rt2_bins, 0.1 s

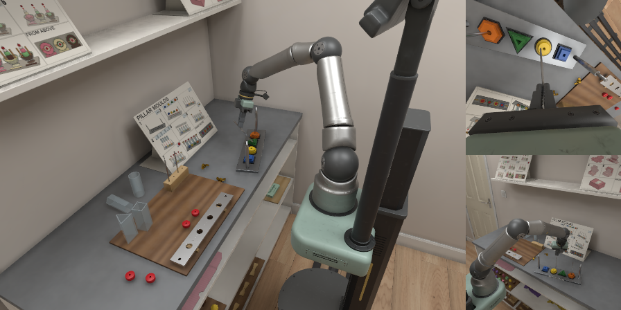R 510 -251 979, 13 27 -95, -62 77 14, 3. Camera -29 874 1671, 38 -73 -57, -90 -43 -5

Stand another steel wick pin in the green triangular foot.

0 125 122 130 136 116 129 255
